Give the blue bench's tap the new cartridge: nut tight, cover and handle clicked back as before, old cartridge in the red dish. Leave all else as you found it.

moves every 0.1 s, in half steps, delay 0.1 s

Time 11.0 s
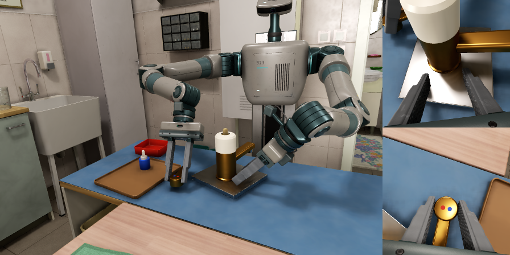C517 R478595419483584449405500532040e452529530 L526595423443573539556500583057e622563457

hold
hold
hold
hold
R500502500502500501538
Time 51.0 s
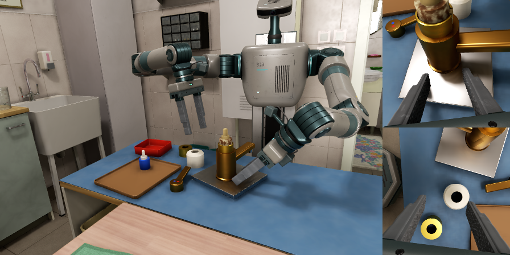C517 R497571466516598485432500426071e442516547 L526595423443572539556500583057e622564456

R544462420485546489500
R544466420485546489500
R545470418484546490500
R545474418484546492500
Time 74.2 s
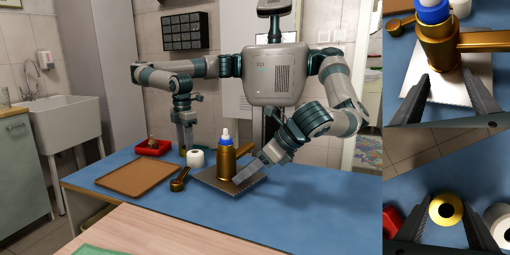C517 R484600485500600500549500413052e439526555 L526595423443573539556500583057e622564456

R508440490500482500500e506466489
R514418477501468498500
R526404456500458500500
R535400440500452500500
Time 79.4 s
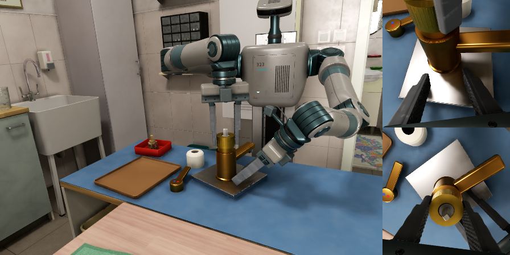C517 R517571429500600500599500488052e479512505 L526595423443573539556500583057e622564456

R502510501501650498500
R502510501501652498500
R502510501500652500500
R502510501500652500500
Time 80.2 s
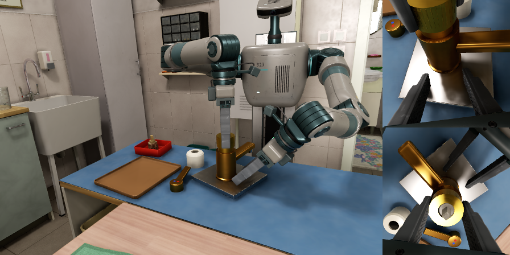C517 R517571429500600500481500402052e480510505 L526595423443573539556500583057e622564456

R503510499500650500500e504490499
R503508499500652500500
R503508499500652500500
R503508499500652500500
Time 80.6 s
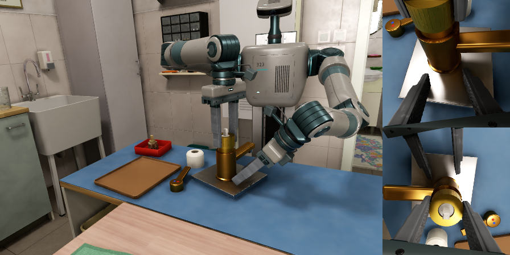C517 R517571429500600500415500447052e480508505 L526595423443573539556500583057e622564456

R503508499500652500500
R503508499500652500500
R503508499500652500500
R503508499500652500500
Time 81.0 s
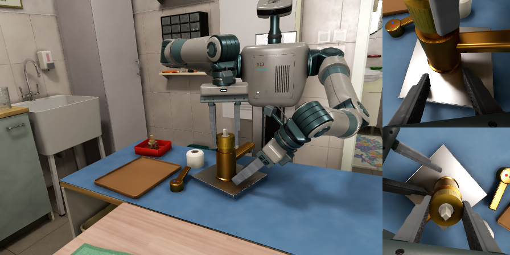C517 R517571429500600500404500527052e480506506 L526595423443573539556500583057e622564456

R503508499500652500500
R501508498500652500500e506484500
R500508500500652500500
R500508500500652500500
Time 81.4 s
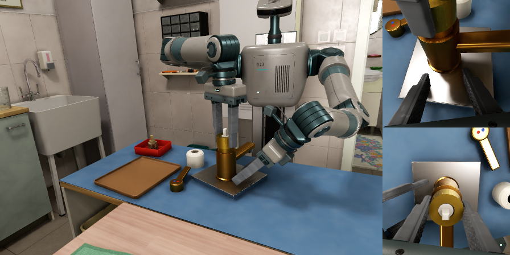C517 R517571429500600500455500589052e480504506 L526595423443573539556500583057e622564456

R500508500502650501500
R500508500502650501500
R502508501502644501500
R502508501502606501500
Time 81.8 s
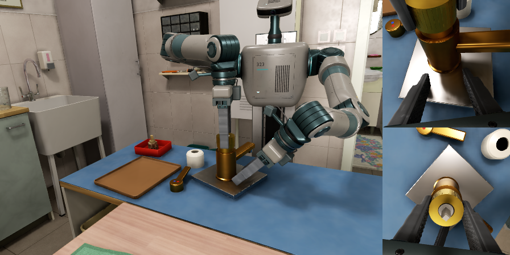C517 R517571429500600500535500594052e481500506 L526595423443573539556500583057e622564457

R502508501502562501500
hold
hold
hold
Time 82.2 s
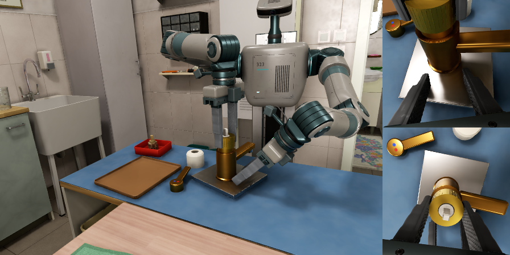C517 R517571429500600500572500569052e482499507 L526595423443573539556500583057e622564456

hold
R500508500500486500512
R500508500500464500500
R498506499502428501500
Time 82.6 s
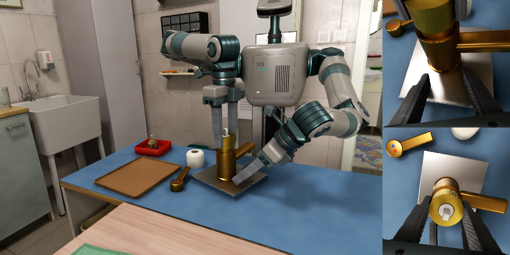C517 R517571429500600500572500569061e482499507 L526595423443573539556500583057e622564456

R498500499502394501500
R498500499500370500500
R500500500500358500500
R498500499500354500500
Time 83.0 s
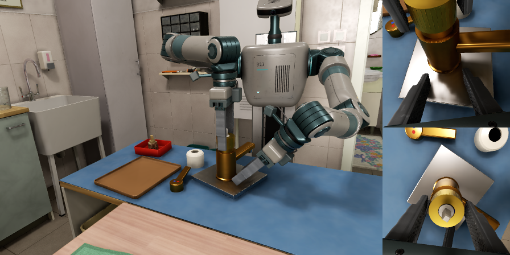C517 R517572429500600500531500595064e481501506 L526595423443573539556500583057e622564457

R500500500500352500500
R498502499500352500500
R498502499500352500500e499514497
R500500500500352500500
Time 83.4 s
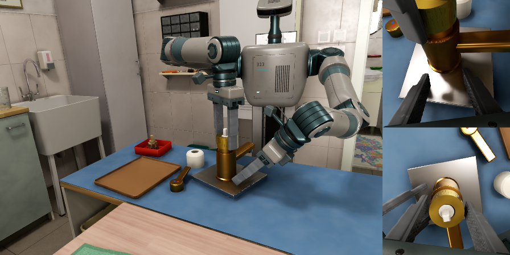C517 R517572429500600500453500588064e480504506 L526595423443573539556500583057e622564457

R500500500500352500500
R500502500500352500500
R498502499501354498500
R498500499501354498500
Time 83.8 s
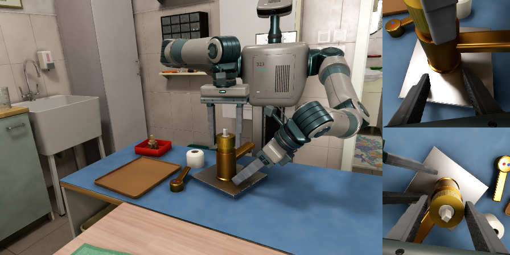C517 R517572429500600500404500527064e480506506 L526595423443573539556500583057e622564457

R498500499500352500500
R500500500500352500500
R499502502500352500500
R500502500500352500500
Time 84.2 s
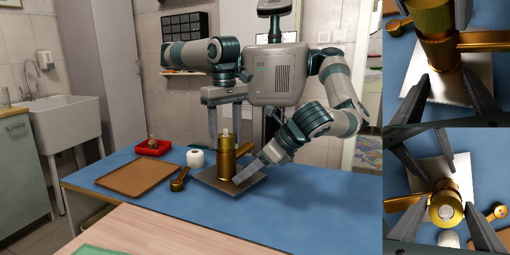C517 R517572429500600500414500449064e480508505 L526595423443573539556500583057e622564457

R498502499500352500500
R498500499500352500500
R498500499500352500500e503506497
R500500500500352500500
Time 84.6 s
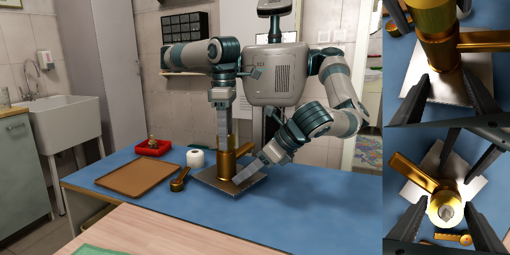C517 R517572429500600500478500402064e479511505 L526595423443573539556500583057e622564457

R500502500500352500500
R500502500502352501500
R498502499502352501500
R500500500500352500500
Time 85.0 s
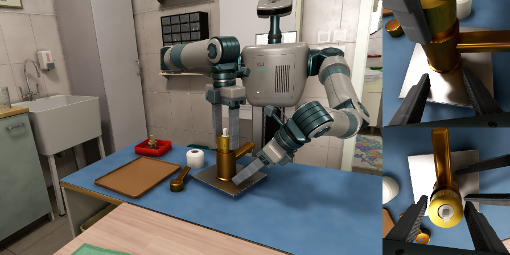C517 R517572429500600500556500417064e479511505 L526595423443573539556500583057e622564456

R500500500500352500500
R497500501500352500500
R498500499500360500500
R500500500500398500500
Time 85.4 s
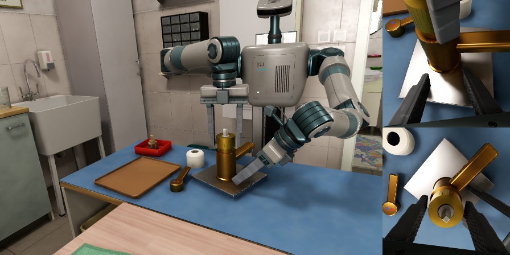C517 R517572429500600500599500484064e479513505 L526595423443573539556500583057e622564456

R500502500500442500500
R500502500
hold
hold
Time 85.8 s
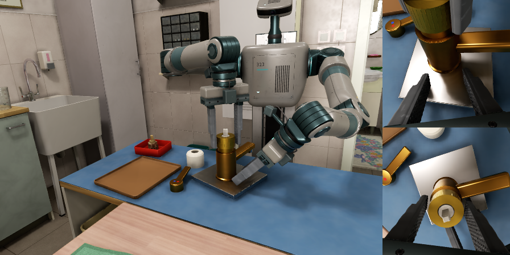C517 R517572429500600500596500528064e479514505 L526595423443573539556500583057e622564456

hold
R498500499500546500492
R498500499500592500500
R500500500500628500492e505490498
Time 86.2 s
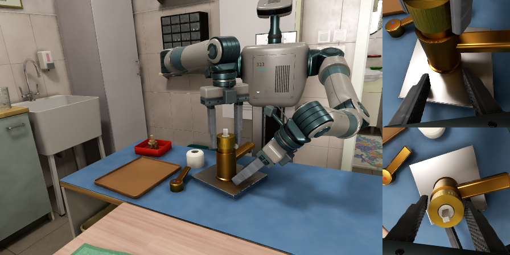C517 R517572429500600500597500524056e479514505 L526595423443573539556500583057e622564456

R500500500500644500500
R500500500500648500492
R500500500500650500500
R500500500500650500500
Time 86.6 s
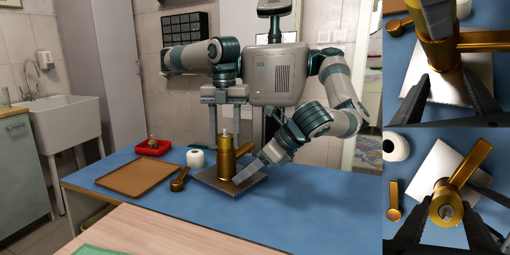C517 R517572429500600500588500453052e479512505 L526595423443573539556500583057e622564456

R500500500500652500500
R500500500500652500500
R500500500500652500500
R501500498500652500500e504490501
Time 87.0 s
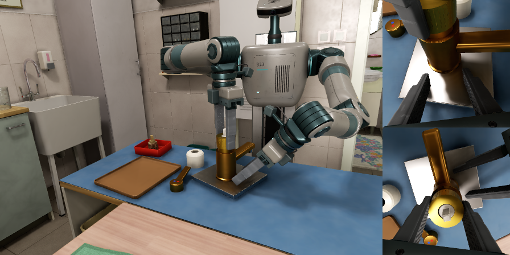C517 R517572429500600500525500403052e479511505 L526595423443573539556500583057e622564456

R501500498500652500500
R501500498500652500500
R501500498500652500500
R501500498500652500500
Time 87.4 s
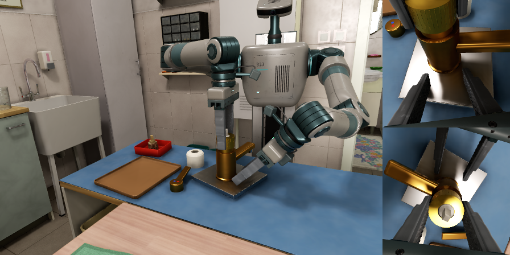C517 R517572429500600500445500417052e479510505 L526595423443573539556500583057e622564456

R501500498500650500500
R501500498500650500500e507484498
R501500498500652500500
R501500498500652500500
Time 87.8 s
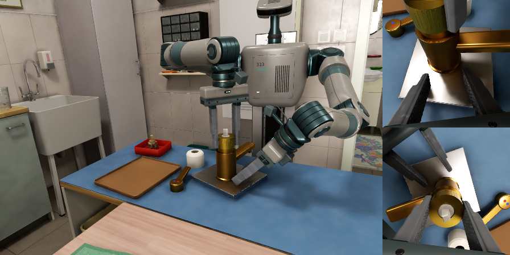C517 R517572429500600500401500484052e480508506 L526595423443573539556500583057e622564456

R499498497500652500500
R499498497500652500500
R499498497500652500500
R499498497500652500500
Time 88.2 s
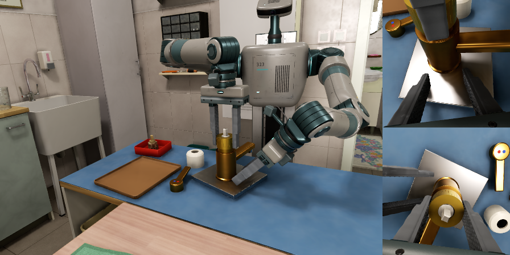C517 R517572429500600500422500563052e480505506 L526595423443573539556500583057e622564457

R499498497500652500500
R499498497500652500500
R499498497500650500500e511478498
R498498499500650500500
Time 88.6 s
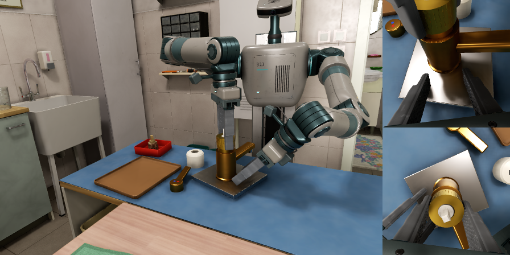C517 R517572429500600500494500600052e480503506 L526595423443573539556500583057e622564457

R498498499500644500500
R498498499500606500500
hold
R498498499500526500500
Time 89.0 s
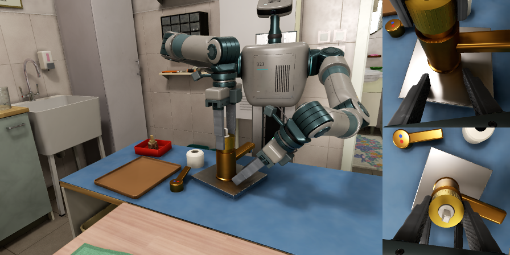C517 R517572429500600500565500576052e481500507 L526595423443573539556500583057e622564457

hold
hold
hold
R498498499500454500512
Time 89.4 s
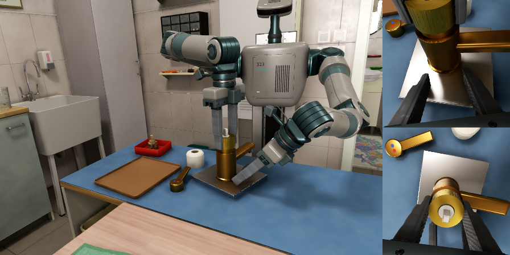C517 R517572429500600500573500568052e482499507 L526595423443573539556500583057e622564457

R498498499500408500500
R500498500502372501500
R500502500502356501500
R500502500500352500500
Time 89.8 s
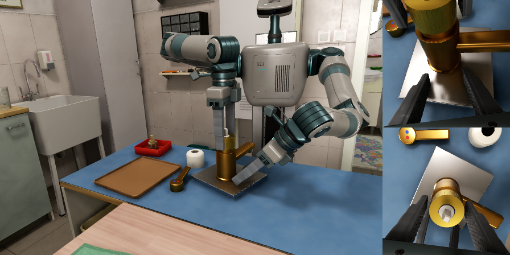C517 R517572429500600500543500590064e481501506 L526595423443573539556500583057e622564457

R500502500500350500500
R500502500500348500500
R500502500500348500500
R500500500500348500500
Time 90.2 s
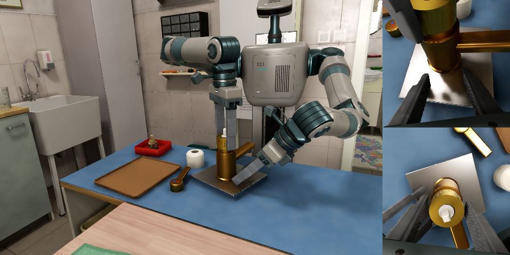C517 R517572429500600500463500593064e481504506 L526595423443573539556500583057e622564457

R498500499500348500500
R497500501500348500500
R498500499500348500500
R498500499500350500500
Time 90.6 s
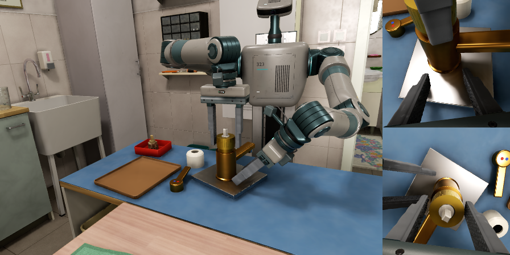C517 R517572429500600500406500535064e480507506 L526595423443573539556500583057e622564457

R500502500501350498500e504508495
R500502500502348501500
R500502500500348500500
R500500500500348500500
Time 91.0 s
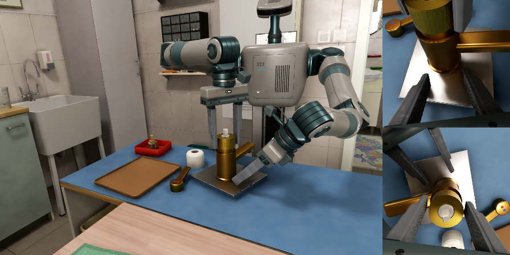C517 R517572429500600500411500455064e480508506 L526595423443573539556500583057e622564457

R498500499500348500500
R498500499500348500500
R500500500500348500500
R500500500500350500500
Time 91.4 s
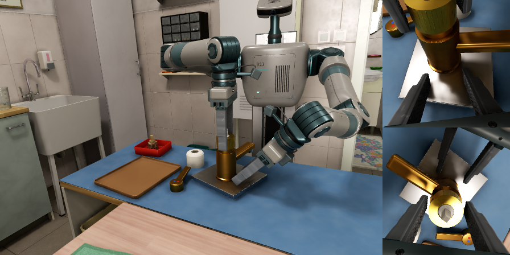C517 R517572429500600500474500403064e479510505 L526595423443573539556500583057e622564457

R500500500502350501500
R498502499502350501500
R500502500500348500500
R500500500500348500500
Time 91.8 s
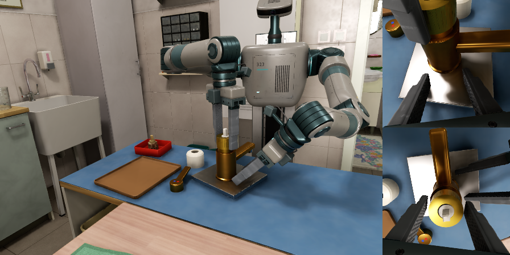C517 R517572429500600500554500416064e479512505 L526595423443573539556500583057e622564457

R497500501500348500500
R498500499500348500500
R498502499500356500500
R500502500500394500500
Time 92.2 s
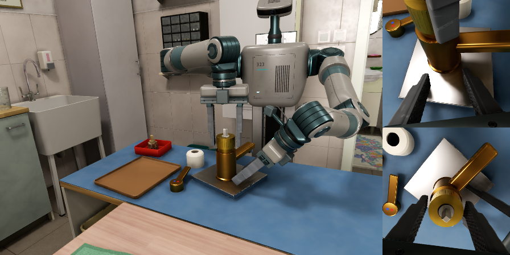C517 R517572429500600500599500483064e479513505 L526595423443573539556500583057e622564457

hold
hold
hold
hold
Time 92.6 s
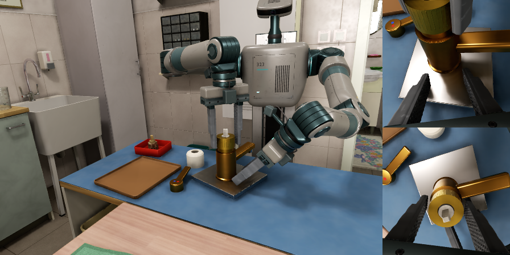C517 R517572429500600500596500528064e479514505 L526595423443573539556500583057e622564457

hold
R498500499500546500492
R498500499500592500500e505490498
R498500499500628500500
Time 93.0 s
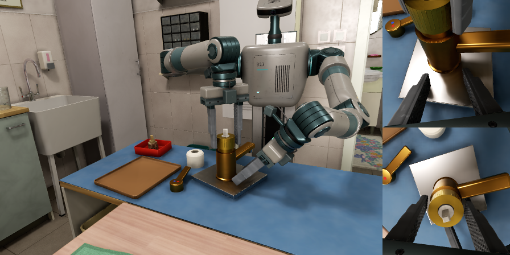C517 R517572429500600500597500524062e479514505 L526595423443573539556500583057e622564457

R500500500500642500492
R500500500500648500500
R500500500500650500492
R500500500501652498500
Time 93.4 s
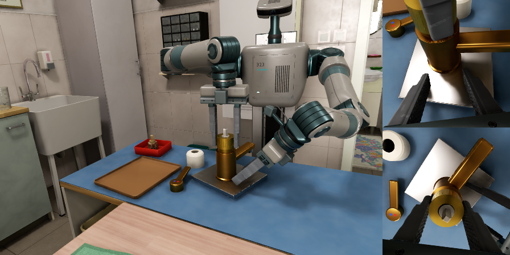C517 R517572429500600500589500454053e479512505 L526595423443573539556500583057e622564456

R500500500500652500500
R500500500500652500500
R500500500500652500500
R501500498500652500500e504490501
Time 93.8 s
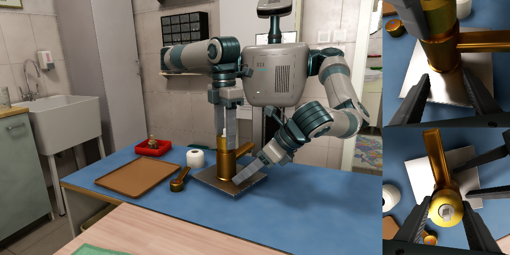C517 R517572429500600500525500403053e479511505 L526595423443573539556500583057e622564456

R501500498500652500500
R501500498500652500500
R501500498500650500500
R501498498500650500500
